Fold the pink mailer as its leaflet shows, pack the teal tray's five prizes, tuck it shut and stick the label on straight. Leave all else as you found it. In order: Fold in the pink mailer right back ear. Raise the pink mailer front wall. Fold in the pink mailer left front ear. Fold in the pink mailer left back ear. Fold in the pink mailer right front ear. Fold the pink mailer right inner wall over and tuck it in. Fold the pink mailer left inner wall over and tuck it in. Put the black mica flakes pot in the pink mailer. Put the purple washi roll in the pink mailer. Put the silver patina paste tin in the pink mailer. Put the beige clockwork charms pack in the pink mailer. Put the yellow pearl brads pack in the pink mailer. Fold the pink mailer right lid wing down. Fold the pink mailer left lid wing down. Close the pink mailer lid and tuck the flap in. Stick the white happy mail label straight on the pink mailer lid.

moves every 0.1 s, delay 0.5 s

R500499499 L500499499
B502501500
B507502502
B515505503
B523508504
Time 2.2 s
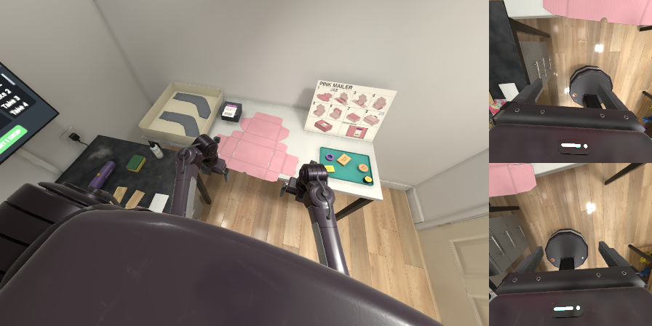C558 R554674313500600500593500464110e554624222 L468675342500600500593500464110e457624257 E521558

B530510506
B535512508
B540514508
B545515509
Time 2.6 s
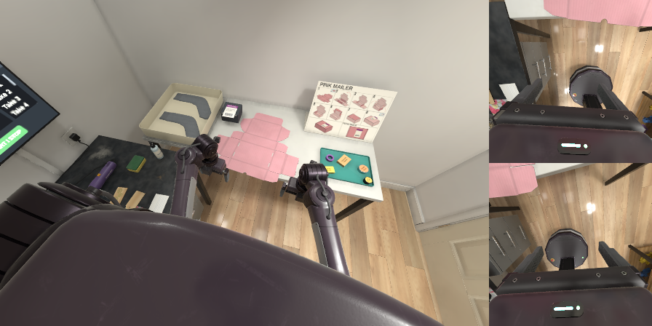C558 R554674314500600500593500464110e554624224 L468675343500600500593500464110e457624259 E521558

B548516510
B550517510
B551518510
B552518511
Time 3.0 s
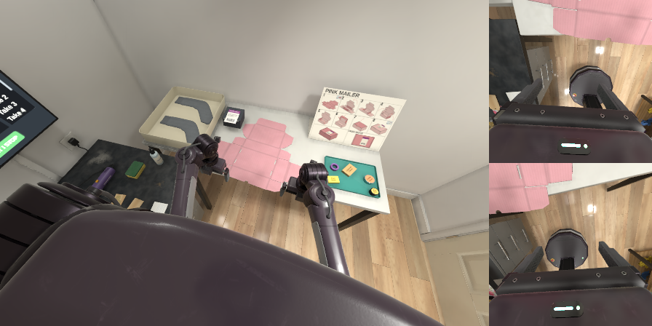C558 R554674314500600500593500464110e554624223 L468675342500600500593500464110e457624257 E521558

B552517511
B550517510
B547516509
B543514508
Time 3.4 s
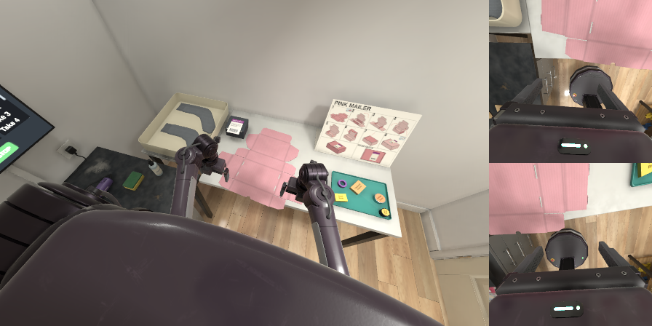C558 R554674313500600500593500464110e554624223 L468675342500600500593500464110e457624257 E521558

B538512508
B532511507
B526509505
B519507504
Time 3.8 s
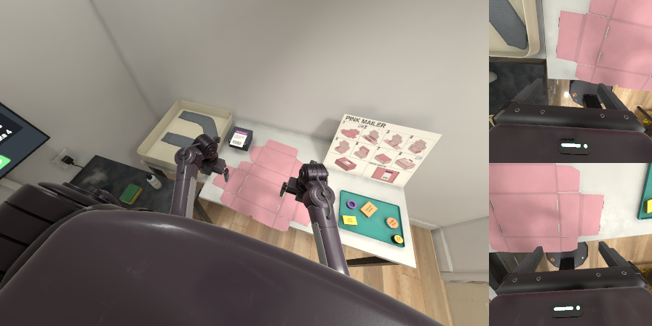C558 R554674313500600500593500464110e554624222 L468675341500600500593500464110e457624256 E521558

B512504503
hold
hold
hold
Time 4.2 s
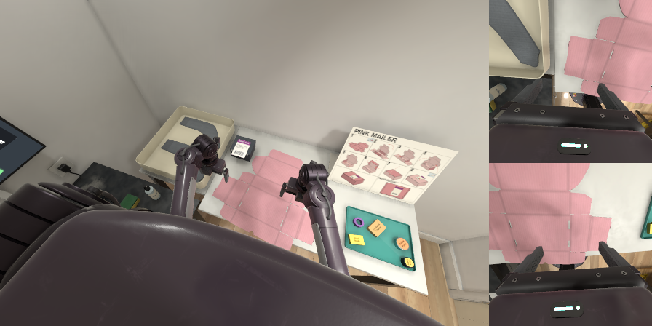C558 R554674312500600500593500464110e554624221 L468675341500600500593500464110e457624255 E521558

B500500500 E491502
E469508
E441515
E424520
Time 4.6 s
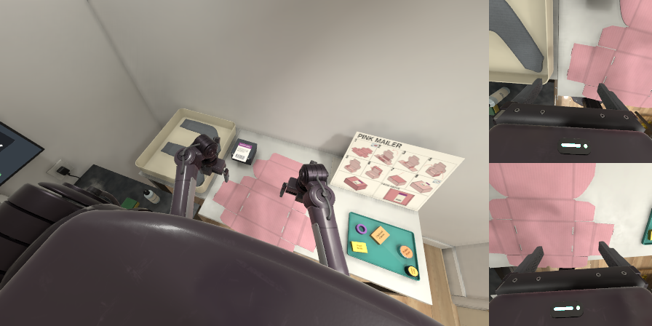C558 R554674312500600500593500464110e554624221 L468675341500600500593500464110e457624255 E521558

E429518
E453512
hold
hold
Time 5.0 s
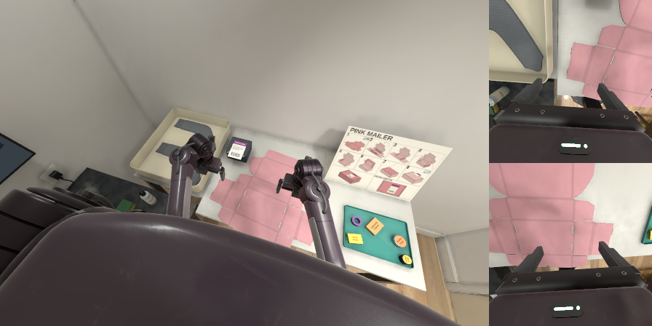C560 R545674319500600500597500474110e555623229 L456674338500600500597500474110e455623252 E514559

hold
hold
hold
hold
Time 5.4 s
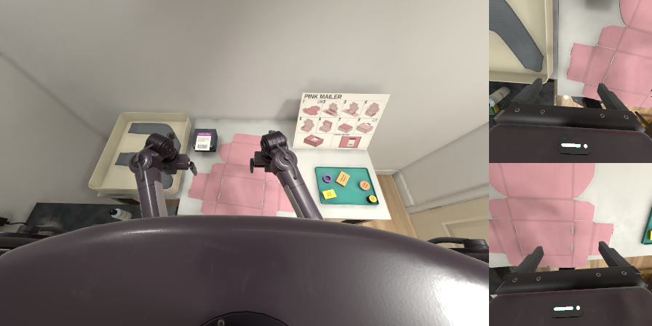C563 R523672328500600500600500498110e554622243 L432673325500600500600500498110e451622242 E500563

hold
R501501501501500499500
R502506507503500498500
R503512515505500497500
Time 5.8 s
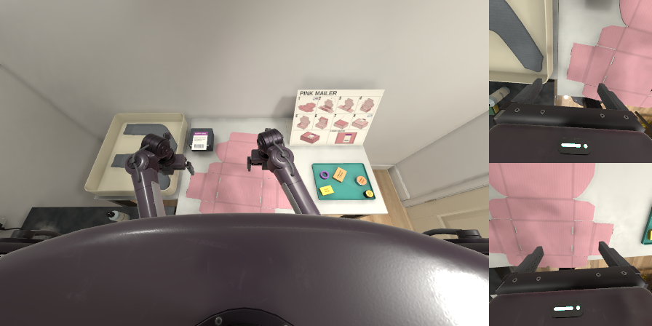C563 R522673328500600500600500499110e554622243 L431673325500600500600500499110e451622241 E500563

R505517521506500497500
R506521524507499498500e511496521
R507524523506500499500e515495525
R509526519504501501500e517493527
R511527513502501504500e517492526
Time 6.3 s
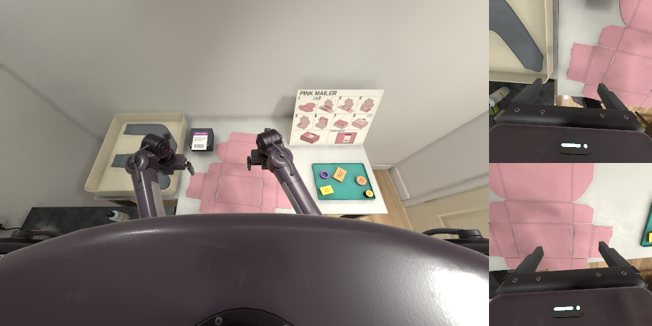C563 R522675332503600504600497499110e556622246 L431673325500600500600500499110e451622242 E500563

R514525506499503506500e517490525
R516522499496504506500e516489523
R517517494494505506500e514489521
R517512491493506505500e511490518
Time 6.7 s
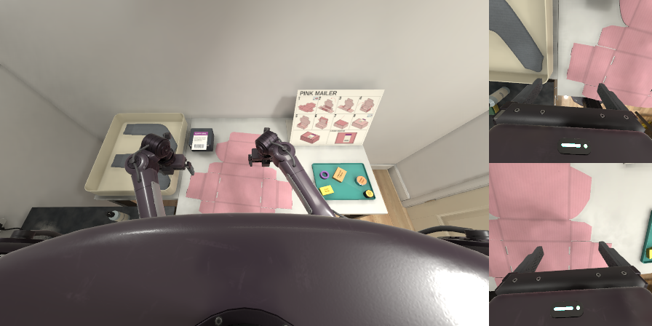C563 R525686342506599512600495499110e562620256 L431673325500600500600500499110e451622241 E500563

R513507491494505504500e507492514
R508504493496503503500e504495509
R504501496
R502499498499500500500
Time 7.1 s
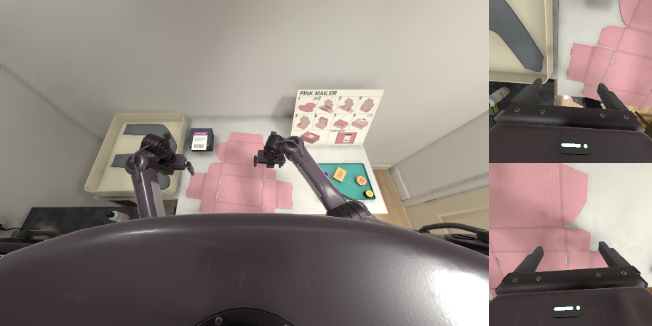C564 R532696343498600507600502493110e569616265 L431673325500600500600500499110e451622241 E500563

hold
hold
hold
hold
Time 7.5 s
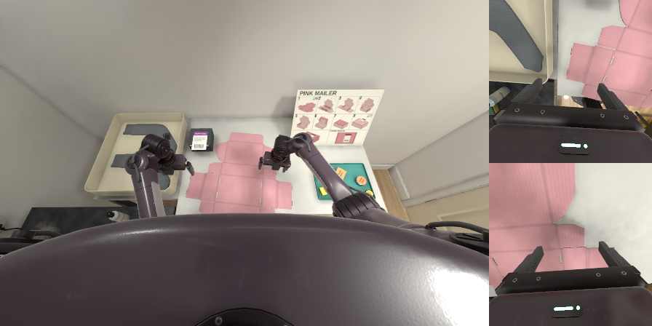C564 R536699340494600501599506487110e572614268 L431673324500600500600500499110e451622241 E500563

hold
R500498499
hold
hold
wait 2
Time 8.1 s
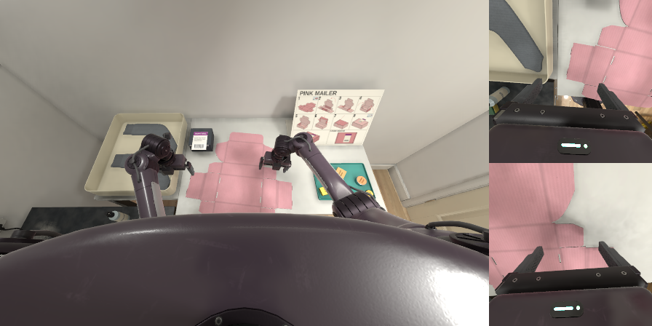C564 R536699340494600501599506488110e572614269 L431673325500600500600500499110e451622241 E500563

L503500501
L509502505502500500500
L516504508504501499500
L523506510505501499500e490501494
L530509511505501499500e488501491
L534512509506502499500e486500491
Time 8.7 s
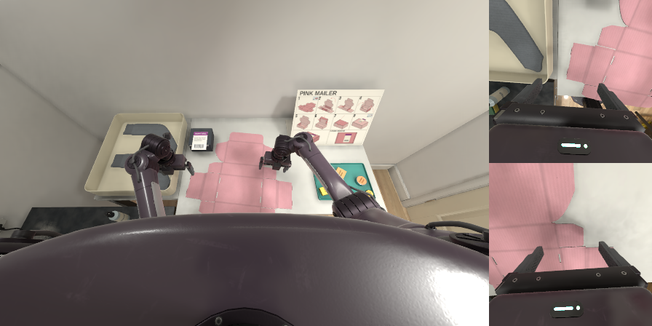C563 R536698340494600501599506488110e572614269 L431673325500600500600500499110e451622241 E500563

L539516506507503499500e485500490
L541520501508503499500e485499489
L541522494508503499500e484499488
L539523488507503499500e485498488
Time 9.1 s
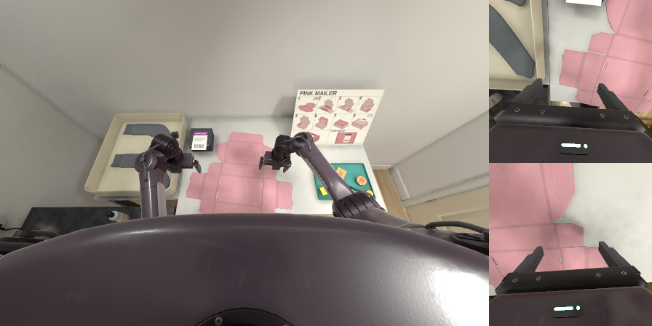C564 R536698340494600501599506488110e572614268 L441676329501600506600499498110e447623238 E500563

L535523483506503500500e486498489
L530521480506502500500e487498489
L524519478505502501500e489498490
L518515480504502501500e492498493
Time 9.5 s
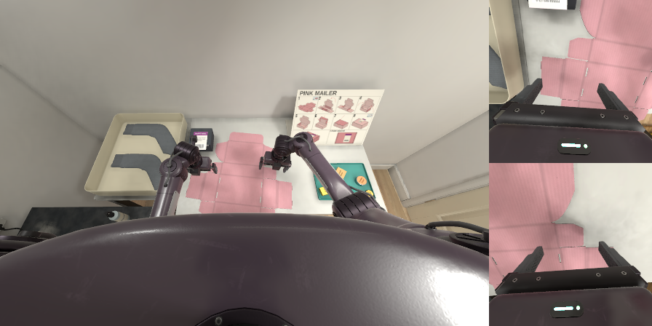C564 R536698340494600501599506488110e572614268 L458685330503599516600498493110e439622233 E500563

L513511484503502500500e494498495
L507505491e497499497
L503501496501501500500e500500499
hold
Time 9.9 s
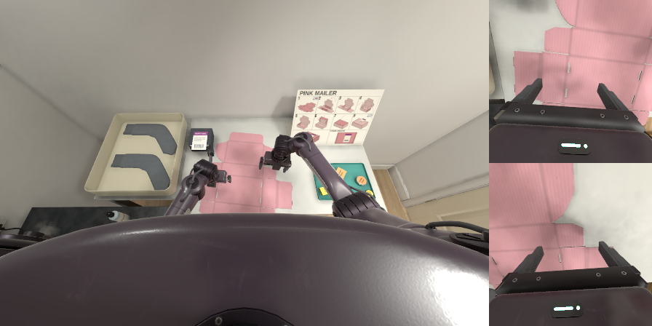C563 R536698340494600501599506488110e572614269 L472694322503597524599499490110e433621228 E500563

L500500499
hold
R500500499500500500494 L500500499500500500486
R500502499 L500501499498500500500
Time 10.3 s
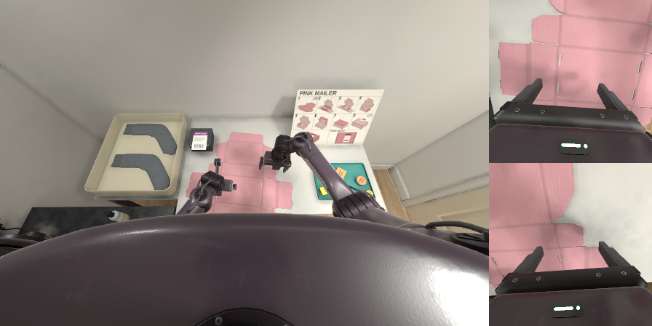C563 R536698340494600501599506488110e572614269 L475698318503596527599500488110e431621227 E500563

R499505499500500500488 L500503499497500500500
R499507499 L501509500498500500500
R500507499500500500485 L502515501
R500507499 L504517502
R500507498501500500495 L504517501
R499507498 L504517501500500500500
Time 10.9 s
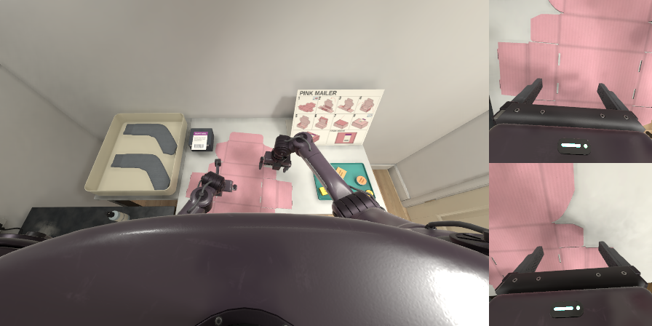C563 R536699340494600500599506488110e572613269 L476698318503597525599500487099e433621227 E500563

R499507499500500500493 L504517501
R500506500 L502514500
R500506499 L500510499
R499504499 L500508498
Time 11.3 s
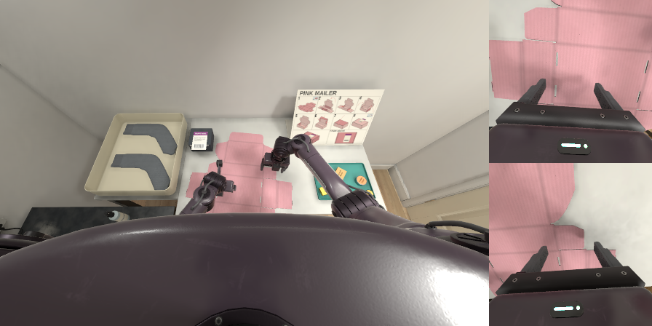C563 R536703340494600500599506488087e571613269 L477705319503597524599500487096e435622230 E500563

L500507496
L500508496
hold
hold
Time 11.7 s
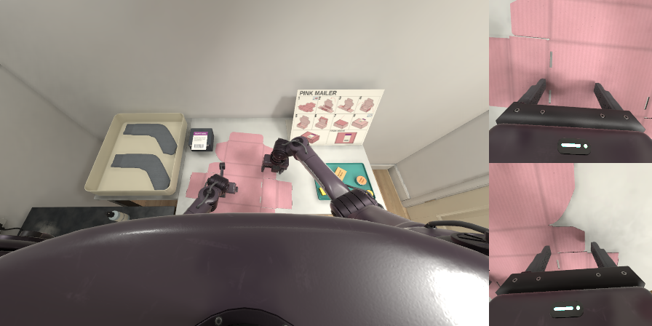C563 R536706340494600500599506488080e570613270 L478712319503597524599500487096e437622233 E500563

hold
R499509499 L499511495499500501500
R498518499 L498514494499500502500
R498516500
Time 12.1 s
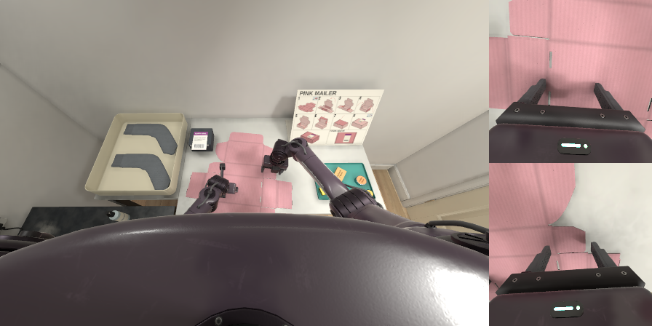C563 R535707341494600501599506488080e570613271 L478712320503597525599500487096e437622234 E500563

R498508501
R495503501
R493501501
R491500501
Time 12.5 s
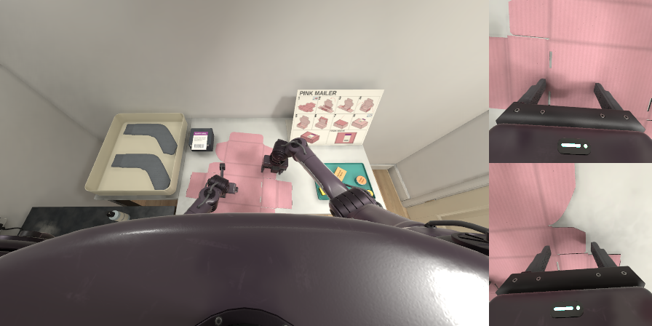C563 R535710341494600501599506488080e569613273 L478712320503597525599500487096e437622234 E500563

R493499500
R494494500
R493488500
R491483501
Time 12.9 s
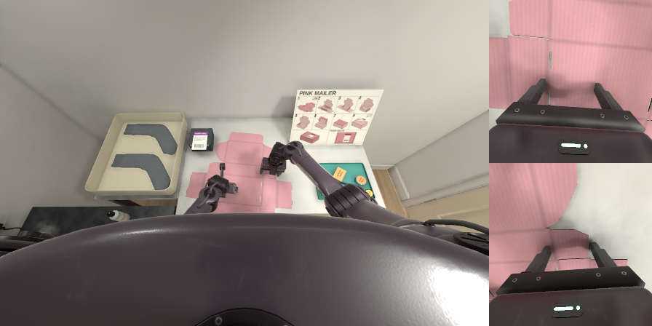C563 R534713341495600501599505487081e567612275 L478713321503597525599500487096e437622234 E500563

R488480501
R484480501
R482482502
R479486502
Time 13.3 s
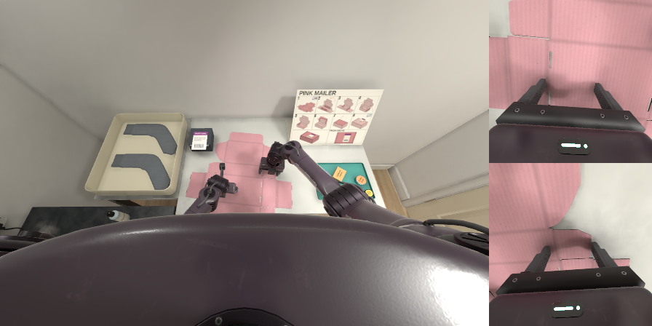C563 R533712341495600500599505487082e566612274 L478712320503597525599500487096e437622234 E500563

R476489502
R470491503
R466496503501499505507
R464503503501499507500
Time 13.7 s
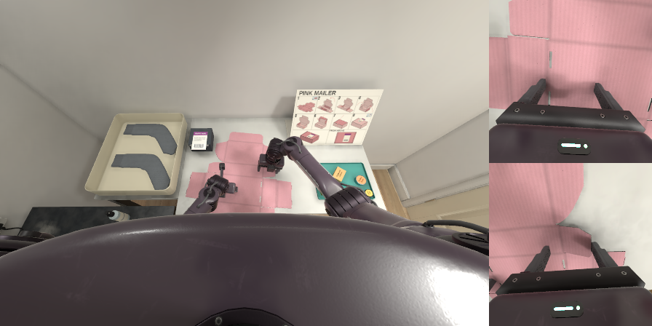C563 R530704342496600500599504487082e566613273 L477712321503597525599500487096e437622234 E500563

R467511503501499508500
R473520503501499508500
R481526502500500508500
R489528501500500506500
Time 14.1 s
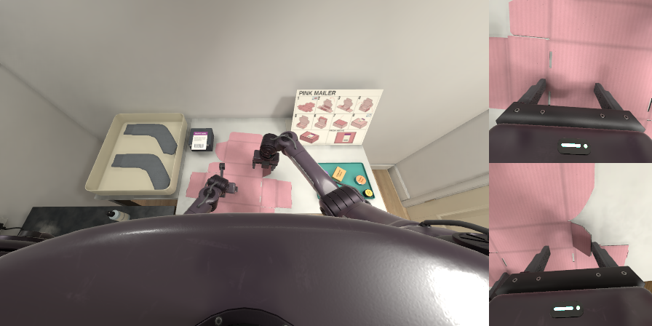C563 R523698343498600500599502487082e562613275 L477713321503597525599500487096e437622235 E500563

R486520502501499505500
R490519500501500503500
R495514500e492493509
R500490498501499500500e510501500
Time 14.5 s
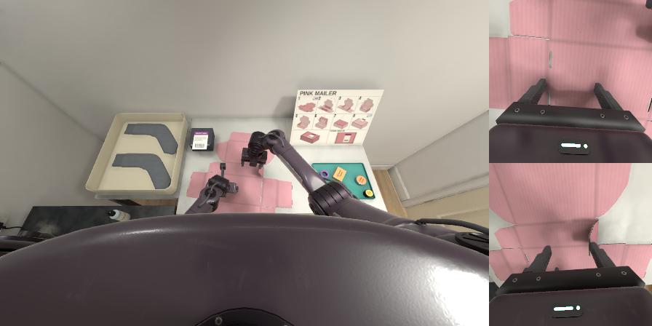C563 R509700345490600501599510487080e556611278 L479712321503597526599500487096e438622235 E500563

R505466495501498500500
R514465481501489499500
R521475466502475497500
R524486456503465496500
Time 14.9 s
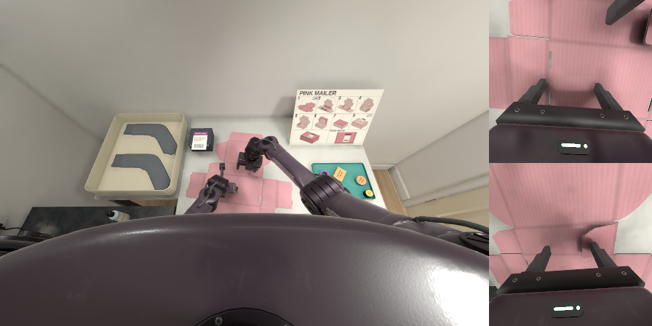C563 R503709345485599501598515487080e550608281 L478712320503597525599500487096e437622234 E500563

R524492451503461495500
R518499448503459494500
R508504448503458495500
R496510448503457495500
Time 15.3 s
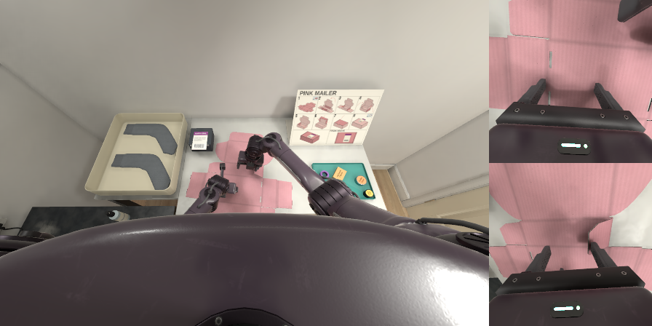C563 R507698339486599502599514500080e562614273 L478712320503597525599500487096e437622234 E500563

R486514449504457494500
R481517449504457494500
R480518450503457495500e500495510
R486512465502470496500
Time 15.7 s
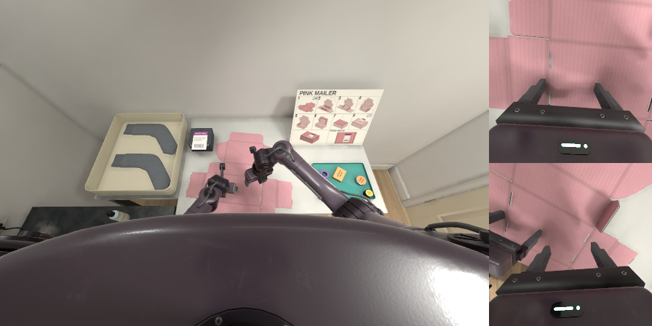C563 R514695318493600501583505556080e576615264 L478712321503597525599500487096e437622234 E500563

R495505485501488499500
hold
hold
R499500500500500500500
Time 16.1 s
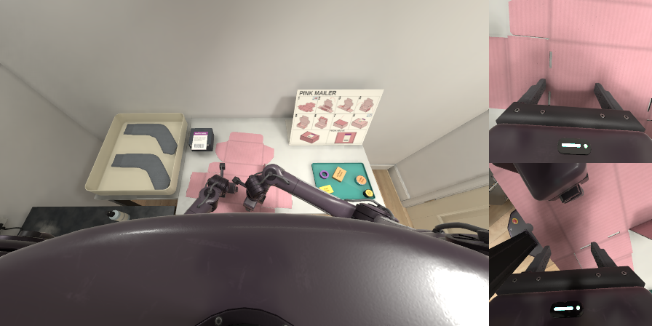C563 R508702296500600504531496595080e579614265 L478712321503597525599500487096e437622235 E500563

R499500500
R500504501
R500518503
R500527504
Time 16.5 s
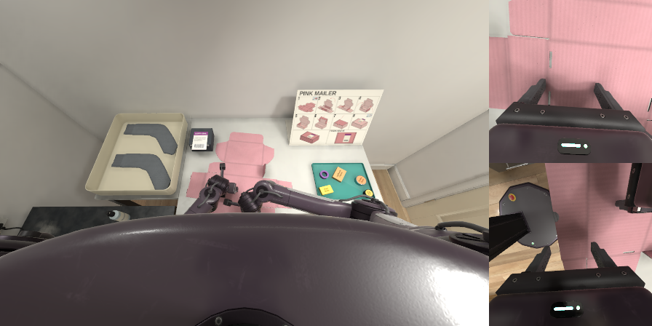C563 R506704289501600506512494599080e579613266 L478713321503597525599500487096e438622235 E500563

R501520504
R501509503
R501503506
R501501508
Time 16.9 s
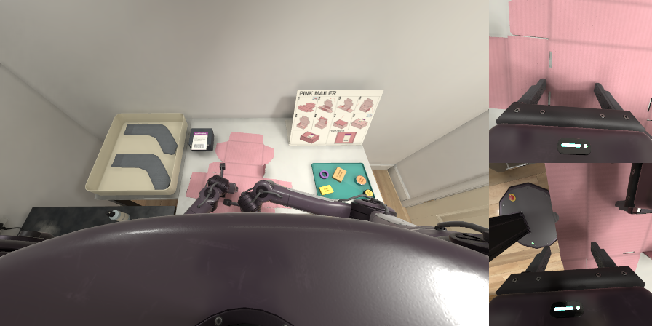C563 R506706290501600506512494599080e578614267 L478713321503597525599500487096e438622235 E500563

hold
hold
R501499504
R501498505
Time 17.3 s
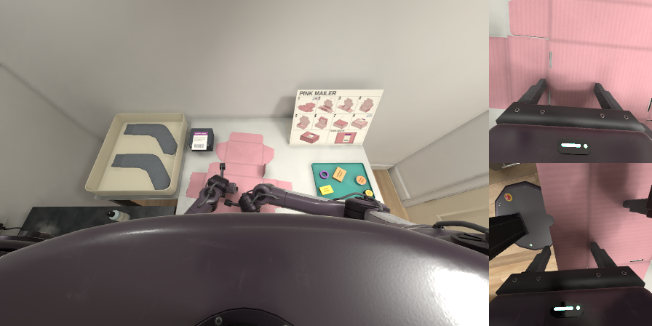C563 R506713291501600506512494599080e576614268 L478713321503597525599500487096e438622235 E500563

R501493506
R501487507
R502483509
R502480511
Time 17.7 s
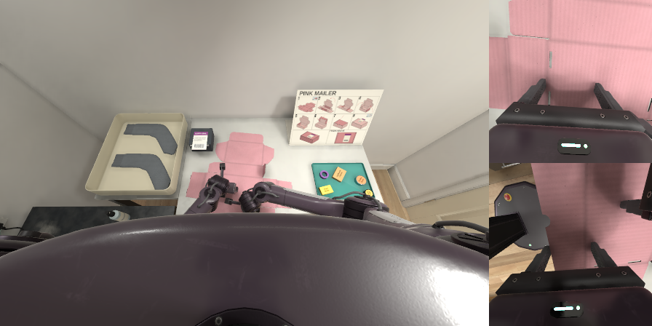C563 R506713293501600506512494599081e576613268 L478713321503597525599500487096e438622235 E500563

R502480513
R501484512
R500498502
R498511491
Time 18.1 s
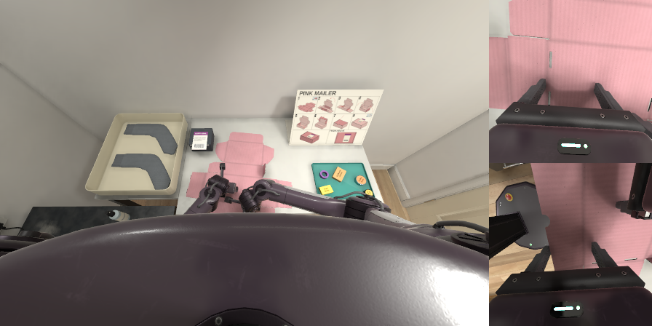C563 R506709294501600505512495599082e577613268 L478713321503597525599500488096e438622235 E500563

R498519488
R498521489
R499514493
hold
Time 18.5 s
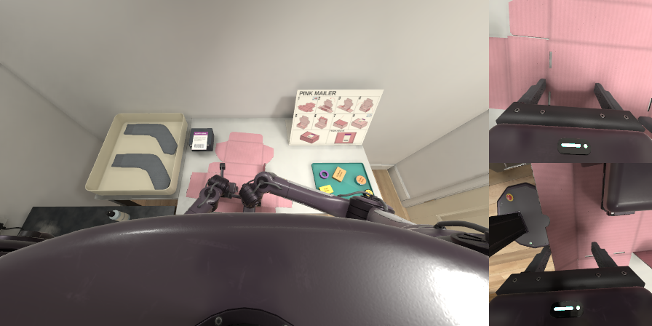C563 R507704296501600505512495599081e578613268 L478713321503597525599500488096e438622235 E500563

hold
hold
hold
hold
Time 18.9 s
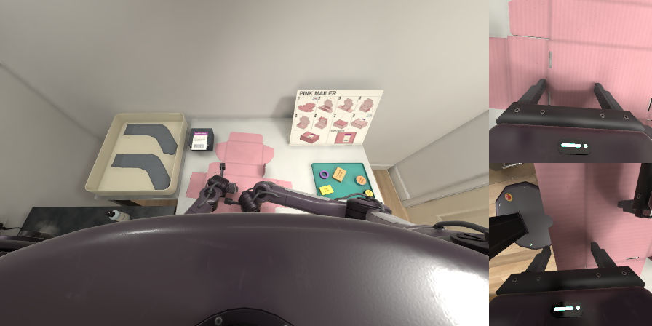C563 R506711291501600506512494599080e577614267 L478713321503597525599500488096e438622235 E500563

R500501500
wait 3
R500502504
R501502509 L498514493
R502492511500499500500
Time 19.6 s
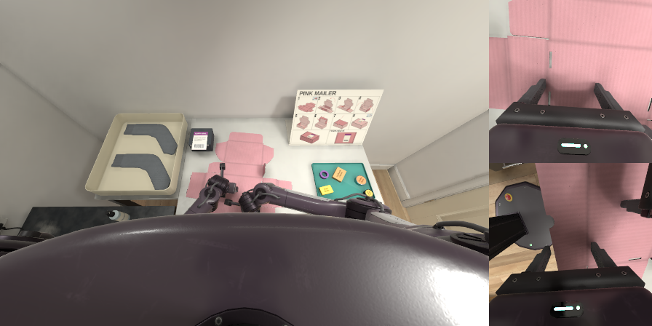C563 R506712291501600506512494599080e577614267 L478713321503597525599500488096e438622235 E500563

R502480510e504497505
R502475514
R503477517
R502480519
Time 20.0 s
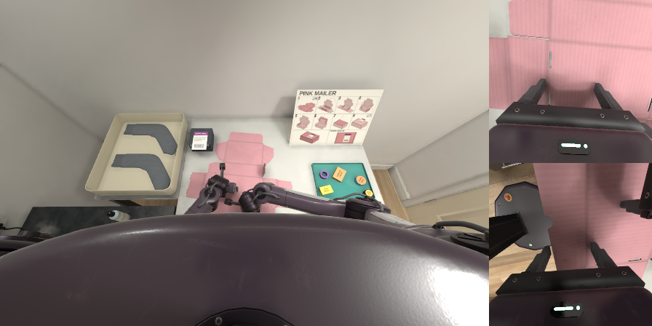C563 R506712293501600506512494599080e576614268 L478713321503597525599500488096e438622235 E500563

R502484520500501500487
R502488517
R501492513499500500470
R501499508
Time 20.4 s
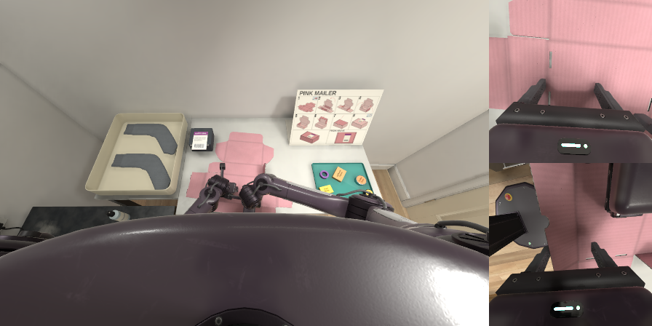C563 R507703298500600506511494599081e578612269 L478712321503597526599500488096e438622235 E500563

R500505503499500500460
R500510499498500500460
R500512496498500500460
R499510492498501500469
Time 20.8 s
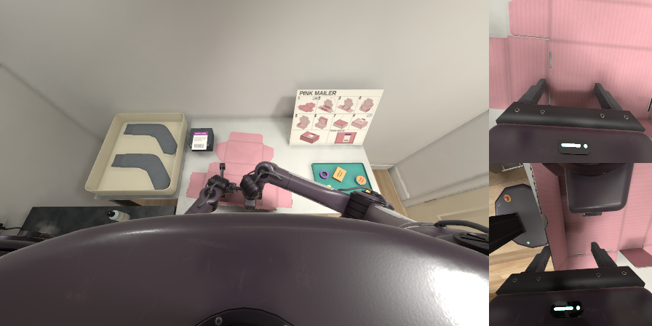C563 R508698304501600505512495599081e577612271 L478712321503597525599500488096e437622234 E500563

R499505490
R500504493499500500483
hold
hold
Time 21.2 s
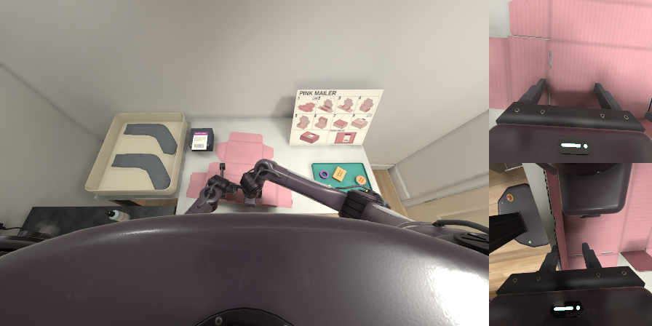C563 R507701304500600502511498599038e576612272 L478713321503597526599500488096e438622235 E500563

hold
R500502500
R500505500
R500509500
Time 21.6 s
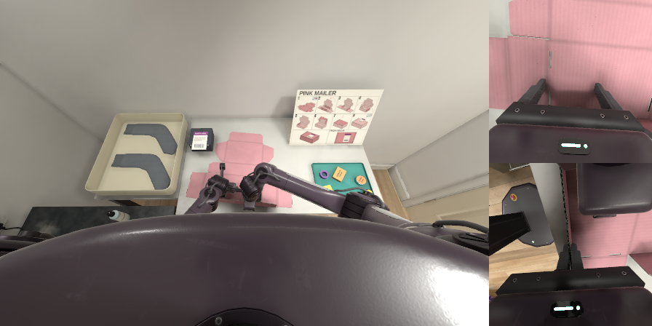C563 R507703300500600500511500599003e575613270 L478712321503597526599500488096e438622235 E500563

hold
hold
hold
L497493494
L495471494498501502497
